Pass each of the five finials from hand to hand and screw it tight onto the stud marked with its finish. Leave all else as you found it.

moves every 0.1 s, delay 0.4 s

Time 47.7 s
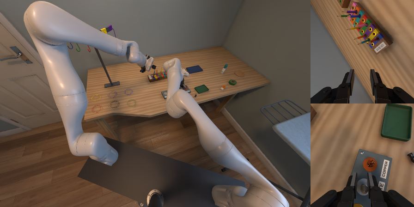C554 R559669416542586529557500418019e525593314 L483632437516572567461567437030e425530337

R505500492
R514500501
R517500508
R521500510
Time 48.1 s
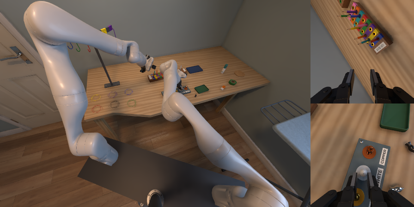C554 R553669411542586530558500418018e521592310 L483632437516572567461567437030e426530337

R516500510
R506500510
R496501508
R486501499
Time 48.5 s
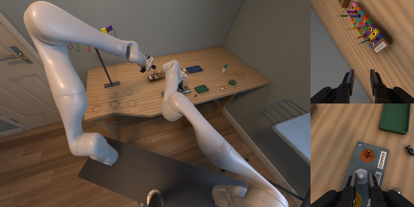C554 R557669413541586530558501419019e521591310 L483632437516572567461567437030e426530337

R483501493
R480500491
R486499492
R495499490
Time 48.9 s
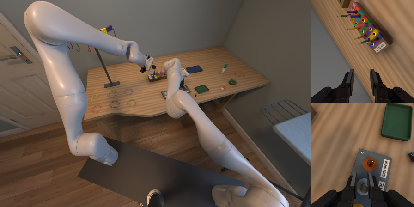C554 R559669416542586529557500418019e525593314 L483632437516572567461567437030e426530337

R504499492
R511500499
R515501505
R519501508
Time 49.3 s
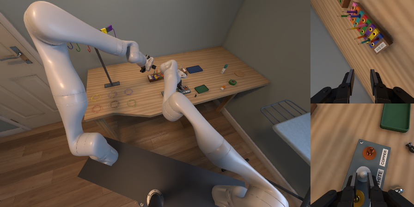C554 R553669412542586530557500418018e521592311 L483632437516572567461567437030e426530337

R515501509
R505501510
R496501508
R488500500
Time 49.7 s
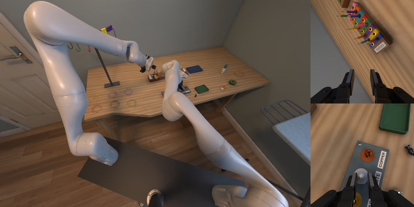C554 R557669413541586530558501419019e522590311 L483632437516572567461567437030e426530337

R487500496
hold
hold
hold
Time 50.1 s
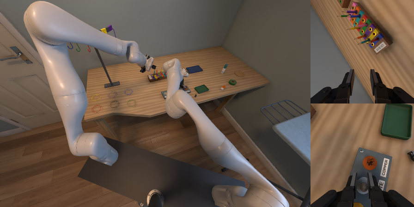C554 R558670415542586529557500418019e524593314 L483632437516572567461567437030e425530337

R490499497500496500500
R486499493500494500500
R491499490501493501500e484490482
R501499490501493501500
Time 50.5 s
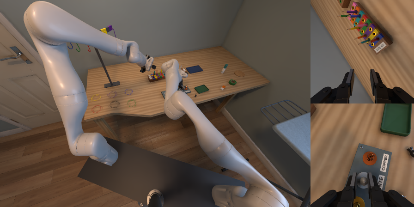C554 R556670414542586529557500418019e523593313 L483632437516572567461567437030e425530337

R510498496500493500500
R513500505500494500500
R516500509500495500500
R515501510500494500500
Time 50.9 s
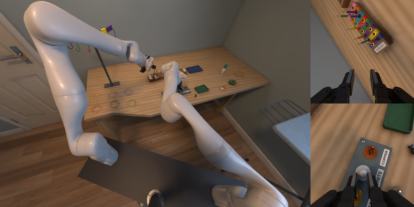C554 R554670411539586533564500423018e519590308 L483632437516572567461567437030e426530337

R508500511500494500500
R498501510500495500500
R490501502500494500500
R487501492500493500500
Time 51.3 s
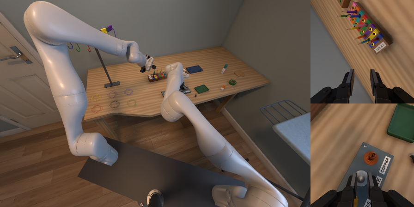C554 R557669413536586537571500430019e519586307 L483632437516572567461567437030e426530337

R485500488500493501500
R486500487500493501500
R495499488500493500500
R504499491500494500500
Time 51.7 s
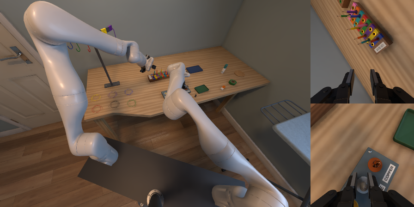C554 R557670415533586540577500437019e522584308 L483632437516572567461567437030e425530337

R510500500500494500500
R512500509500494500500
R513500513500494500500
R511500514500495500500
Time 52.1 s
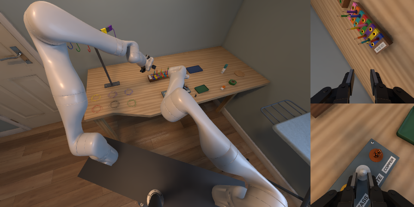C554 R554670410528586543584500445018e519578302 L483632437516572567461567437030e426530337

R503500512501495499500
R494500507501494499500
R489500498500493500500
R492499491500494501500
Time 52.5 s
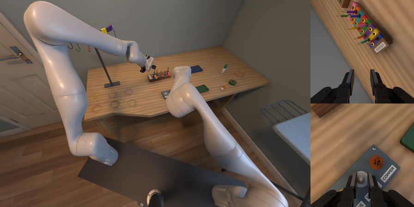C554 R557670414523586545589501454019e524574304 L483632437516572567461567437030e426530337

R495499491500496500500
R499498495
R501499498
hold
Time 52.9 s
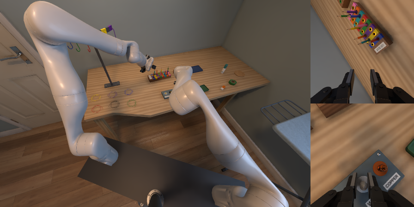C554 R556670414519586548593500463019e527570305 L483632437516572567461567437030e426530337

hold
R501500500500500500482
hold
hold
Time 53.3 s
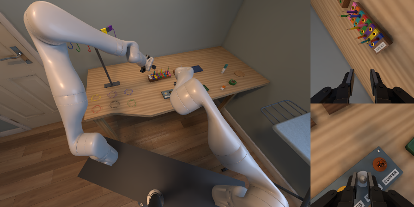C554 R556669413519586548593500464018e527569304 L483632437516572567461567437030e426530337

hold
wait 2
R500500500500502500500e495505499
R500500500500508500500e485518499
R500500500500514500500e481526499
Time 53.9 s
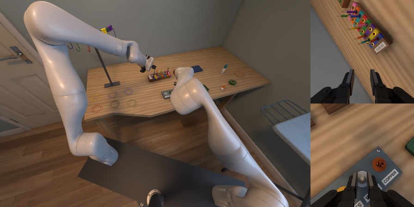C554 R556669413519586548593500464014e528569304 L483632437516572567461567437030e426530337

R500500500500517500500
R500500501500517500500
R500500501500517500500
R500500501500518500500
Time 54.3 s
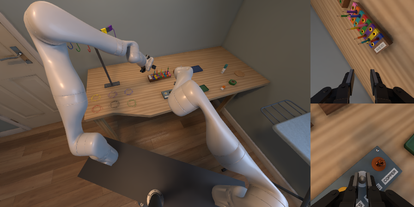C554 R556669413522586546590500457013e522575304 L483632437516572567461567437030e426530337

R500500501500518500500
R500500501500518500500
R500500500501514500500
R501500500501507500500
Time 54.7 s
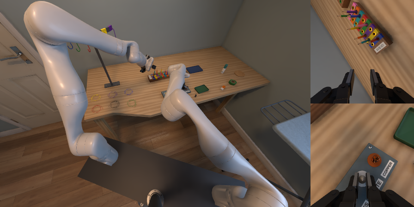C554 R556669413534586538575499434013e519586307 L483632437516572567461567437030e426530337

hold
hold
hold
hold
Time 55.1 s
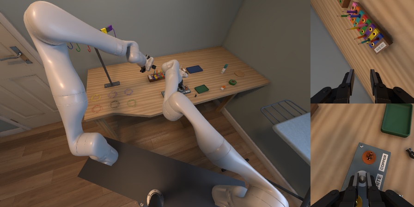C554 R556669413542586530559499419013e521593311 L483632437516572567461567437030e426530336

R501500500499500500517
hold
R501500500500500500500
hold
hold
